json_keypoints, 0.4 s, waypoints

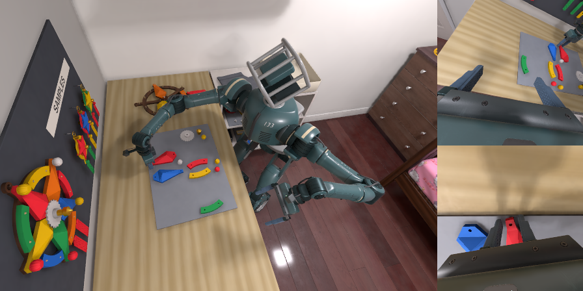R 588 -284 20, -1 -1 -100, -23 -97 1, 34. L 413 294 213, 63 -45 -64, -49 -86 13, 110. Base. Camera 807 395 1077, -43 -40 -81, -73 68 5
{"right": {"points": [589.1, -283.4, 140.2, 594.7, -257.9, 20.0, 582.0, -310.3, 20.4]}, "left": {"points": [337.9, 347.4, 290.3, 381.2, 237.7, 221.6, 444.7, 350.0, 205.3]}, "base": [0.0, 0.0, 0.000]}

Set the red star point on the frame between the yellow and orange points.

{"right": {"points": [588.8, -284.0, 139.3, 592.4, -268.3, 19.3, 584.6, -300.4, 19.3]}, "left": {"points": [339.3, 347.5, 291.1, 381.3, 237.7, 221.7, 445.1, 349.8, 204.9]}, "base": [0.2, 0.3, 0.000]}
